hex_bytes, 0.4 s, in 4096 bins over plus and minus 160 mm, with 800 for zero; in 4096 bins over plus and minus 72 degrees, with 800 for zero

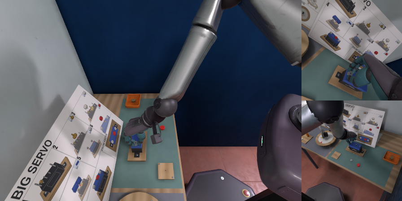R -77 524 301, -1 100 -2, -100 -1 4, 9, tips 14 34 124, 23 57 125, 5 58 125, -10 43 56, -22 42 51. Base. Camera 616, -2 69 73, 100 3 0

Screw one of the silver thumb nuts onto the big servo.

8018058017FE7FDD67FFF800800800800800800800800800800800800800800800800800800
